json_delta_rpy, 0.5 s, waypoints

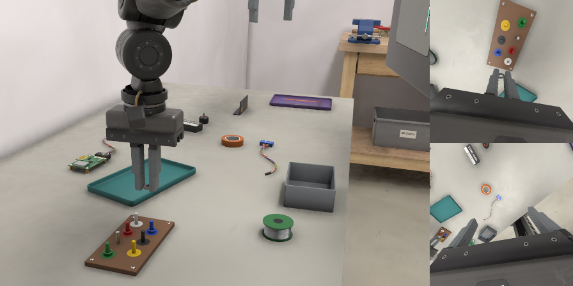R 390 -245 312, 0 0 -100, -67 -75 0, 110. L 572 233 80, 0 0 -100, 99 -11 0, 13. Camera 391 913 393, 10 -94 -33, -99 -12 2

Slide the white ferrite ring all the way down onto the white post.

{"right": {"position": {"x": 0.0, "y": -0.4, "z": -0.2}}, "left": {"position": {"x": 16.8, "y": 12.6, "z": -34.2}, "rotation": {"roll": 0.2, "pitch": -0.5, "yaw": 0.1}, "grip": 0.06}}
